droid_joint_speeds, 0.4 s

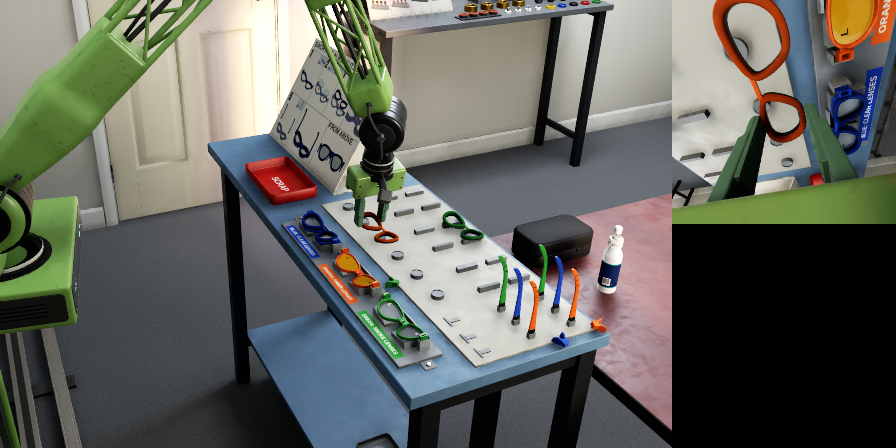R joints -2 42 115 26 27 58, 772 67 919, -3 20 -98, -98 -18 -1, 43. Torso joints 699. Base. Camera 342 -1297 1705, 22 85 -49, 97 -25 1

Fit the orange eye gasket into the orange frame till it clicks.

[0.23, -0.07, 0.30, 0.17, -0.17, -0.43, 0.68, 0.000, 0.000, 0.000, 0.000]
